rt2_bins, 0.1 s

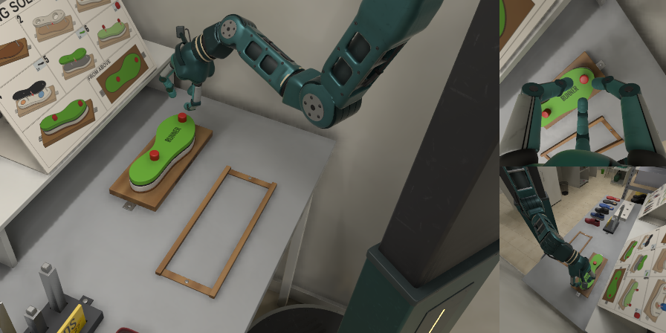R 547 120 136, 27 7 -96, -57 -79 -22, 35, tips 0 -26 152, 22 13 152, -22 13 153. Base. Camera -366 593 934, 57 -43 -71, -54 -84 8

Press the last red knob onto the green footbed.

0 125 127 135 127 116 135 194 128 128 128 128 128 128 128 128 128 128 128 128
